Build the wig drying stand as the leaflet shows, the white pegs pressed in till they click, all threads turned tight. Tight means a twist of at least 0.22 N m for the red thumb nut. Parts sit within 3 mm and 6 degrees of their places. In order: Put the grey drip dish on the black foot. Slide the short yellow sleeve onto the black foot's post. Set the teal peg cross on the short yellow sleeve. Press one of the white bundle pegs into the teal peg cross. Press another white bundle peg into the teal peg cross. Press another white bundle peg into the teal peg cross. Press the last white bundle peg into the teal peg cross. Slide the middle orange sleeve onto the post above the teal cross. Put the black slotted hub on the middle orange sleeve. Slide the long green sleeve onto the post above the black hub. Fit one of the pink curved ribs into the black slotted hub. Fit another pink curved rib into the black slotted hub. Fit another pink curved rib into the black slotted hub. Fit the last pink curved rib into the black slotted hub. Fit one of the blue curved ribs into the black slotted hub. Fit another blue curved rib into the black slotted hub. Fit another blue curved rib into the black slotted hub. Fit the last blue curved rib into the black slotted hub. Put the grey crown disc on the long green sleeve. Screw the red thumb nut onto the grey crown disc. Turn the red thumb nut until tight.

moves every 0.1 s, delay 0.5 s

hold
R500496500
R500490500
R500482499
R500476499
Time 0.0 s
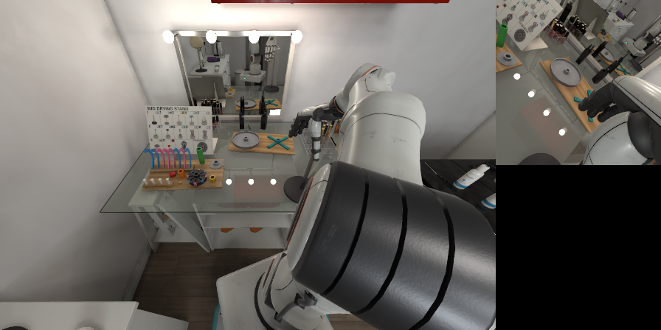C544 R556597383499600499466500594136t521485675i530648677m506649678r482650673l460647646e523529263

R499476499
R499481500
R500488500
hold
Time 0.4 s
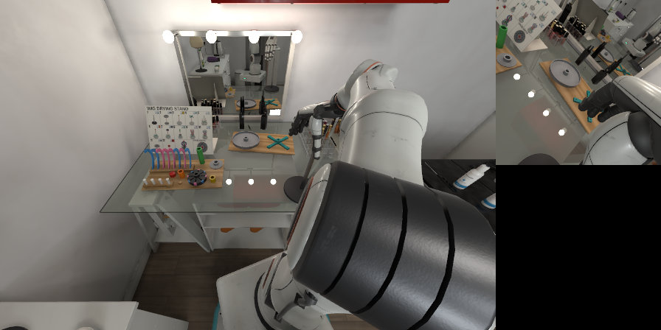C544 R556593383499600499465500594136t521485675i530648677m506649678r482650673l460647646e523529262

hold
hold
Ri499500500m500497500
Ri497500500m500473498r500485502l500497502
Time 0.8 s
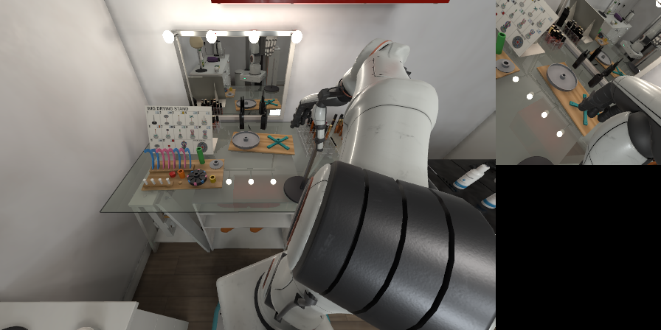C544 R556584383499600499465500594136t521484675i530648677m506649678r482650673l460647646e523529263

Ri494500500m501438479r501441491l502469509
Ri493500499m502423446r502416458l509424494
Rm503444439r503429424l511413454
Rm502476456r501467433l506445433
Rm501495483r501494465l502484452
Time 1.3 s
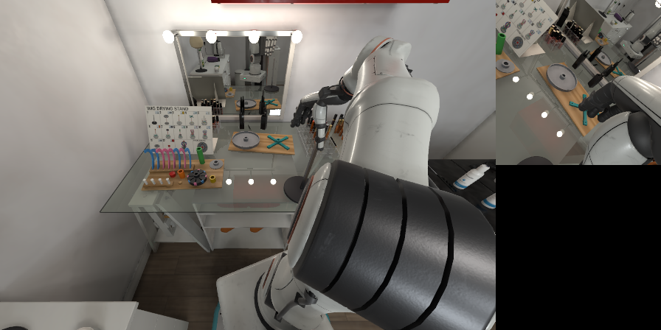C544 R556584383499600499465500594136t521485675i529648677m506641678r482647673l460647646e523529263

Rm500498491l499503479
Ri499501500m500500494r501501498l501501493
R496501502t500506501i500496500m500500495l501501495
R491502506500500501500t500511501i500490500
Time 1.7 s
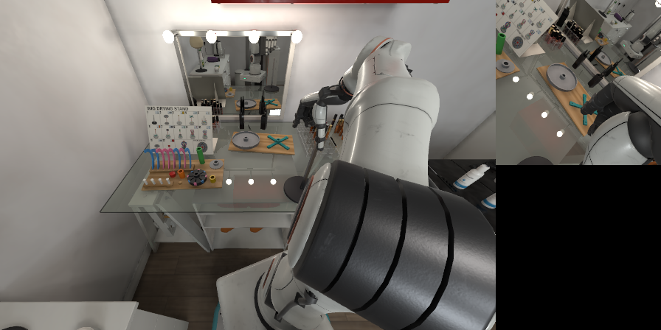C544 R556584383499600499466500594098t521484675i522643678m508563616r485556604l470553608e523529263

R481505514499500503500t500513501i500488500
R471508522499500504500t500513500i500489500
R461511529499500505500t500513500i500488500
R454513533499500506500t500513500i500488500
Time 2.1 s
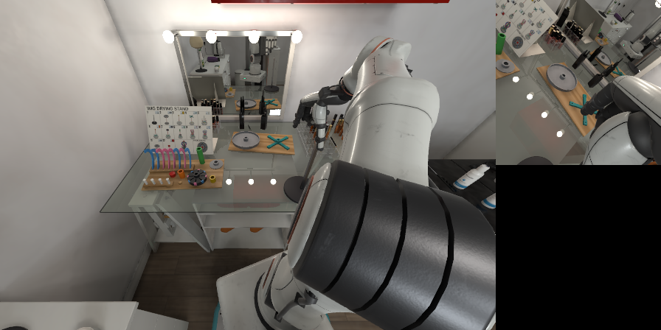C544 R555584383499600499465500594095t521486676i521642678m509562606r486557594l470555586e523529263

R449514536498500506500t500513500i500489500
R449514536499500507500t500512500i500488500
R450514536500500507500t500511500i500488500
R449514537500500507500t500510500i500488500
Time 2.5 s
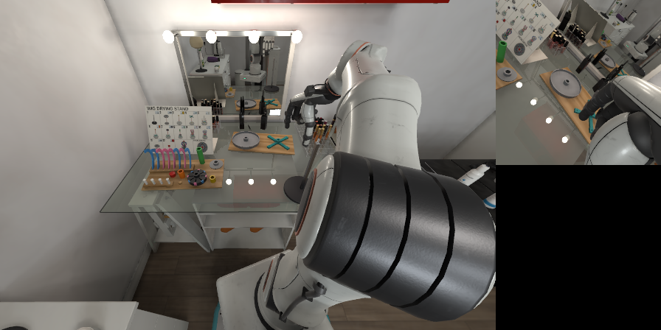C544 R543588392494600497465501594070t522503676i522627678m509562606r486557594l470555585e526529268

R449514537499500507500t500510500i500495500
R449514536499501508500t500498500i500499500
R449514536500501508500t501510499i501487498m500500498r500500498l500500498
R450513536500500508500t500501500i500497500m500501500r500500499l501500500
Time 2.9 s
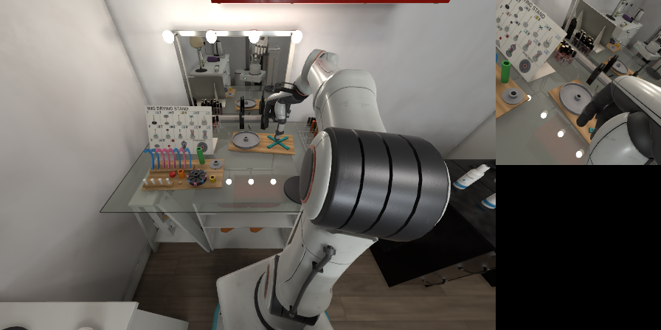C544 R520595408485599493465502594047t522518677i522611678m509562606r486557594l470555585e529529280

R449513537500500508500t499505500m500500501
R449514537500501507500t500510499i500494499m501500500l501500500
R449514536499501507500t499502500i499502500m500500501r500500501
R450514535499501508500
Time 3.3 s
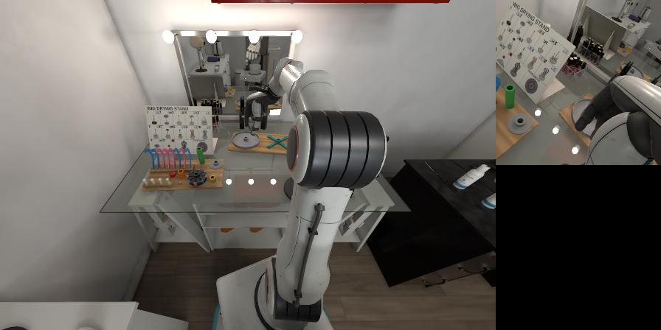C544 R497601423476596489465502594037t522524677i522604678m509562605r486557594l470555585e528533297

R450514536500501508500
R450513536500501508500
R453512534500501507500t500499500
R459512530500501506500
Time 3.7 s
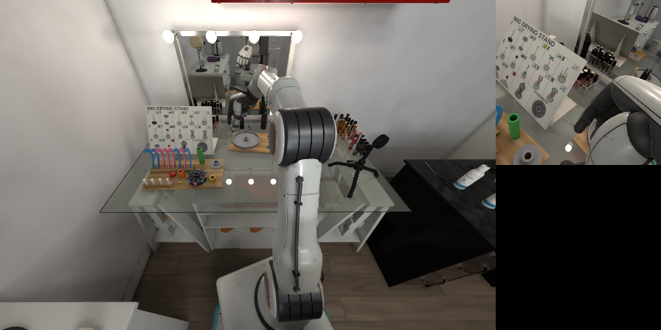C544 R474608439467593485464502593024t522534676i522597677m509562605r486557593l470555584e523542316

R469508523500501506500
R479504515
R490501508501501503500
R497499503
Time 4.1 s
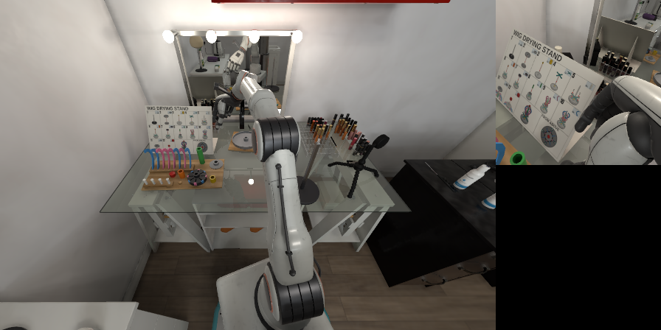C544 R451614454458589482464502593031t521530676i522603678m509562606r486557594l470555584e515558334

hold
hold
hold
hold
